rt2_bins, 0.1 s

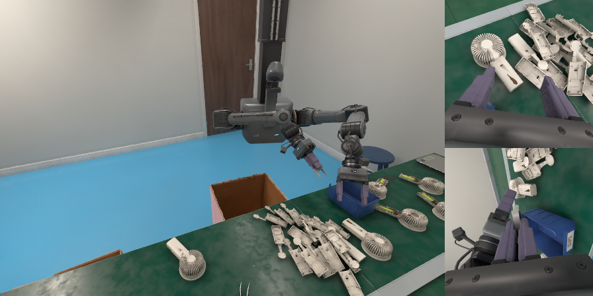R 594 105 923, 80 38 -47, -42 -20 -88, 8. L 747 184 870, 69 -20 -69, -32 -95 -4, 72. Base. Camera 1348 -307 1452, -87 1 -48, 2 100 -3

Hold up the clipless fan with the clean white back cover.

0 120 127 133 127 129 127 240 123 127 127 124 123 126 0 128 128 128
